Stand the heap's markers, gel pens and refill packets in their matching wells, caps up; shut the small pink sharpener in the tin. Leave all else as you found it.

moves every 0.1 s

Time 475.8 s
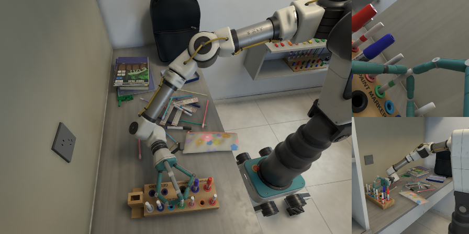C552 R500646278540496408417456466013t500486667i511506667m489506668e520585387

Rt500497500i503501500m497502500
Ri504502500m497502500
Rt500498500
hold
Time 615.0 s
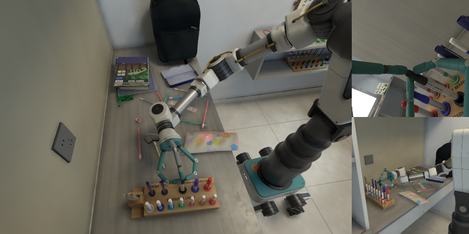C552 R501635289530501405501600501013t500488666i511506667m488507667e546626417

R501504500
R501505500
R501505499
R501506499t500501500i495498497m505499498
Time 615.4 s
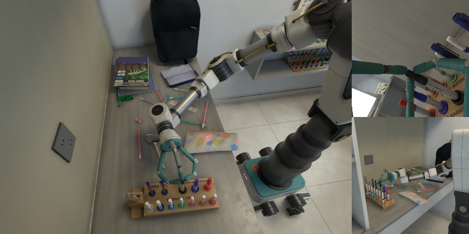C552 R501636289530500405501600501013t500488666i511506667m488507667e547627417

R501506499
R501506500
R501505500
R501505500i496499498m504499498
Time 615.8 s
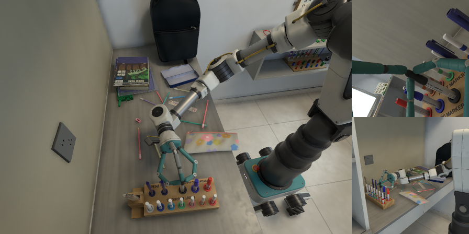C552 R501639289530500405501600501013t500487667i511506667m488507667e547628416

R501506499
R501506499
R501506499
R501504499t500501500i498499499m502499499
